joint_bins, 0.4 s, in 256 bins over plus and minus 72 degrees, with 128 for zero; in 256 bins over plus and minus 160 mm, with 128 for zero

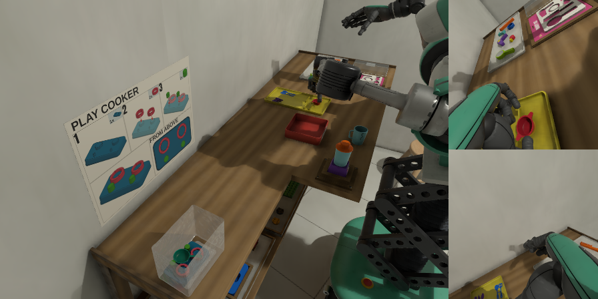R joints 7 59 54 143 67 -90 85, 430 -343 306, 60 48 -64, 69 -72 10, 96, tips 15 -12 123, 21 106 124, 4 106 125, -13 107 122, -28 104 102. L joints 110 -2 -106 77 99 -39 3, 480 -223 29, -1 0 -100, -27 96 0, 30, tips 16 -16 107, 16 -78 107, 6 -43 74, -10 -40 66, -21 -39 59. Torso joints 166. Base. Camera 244 1021 650, 40 -70 -60, -87 -49 0

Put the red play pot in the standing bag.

128 128 128 128 128 128 128 255 128 128 128 128 128 128 128 128 128 128 128 128 128 128 128 125 128 126 126 126 130 127 73 129 126 128 128 128 128 128 128 129 128 128 129 128 129 128 128 128 128 128
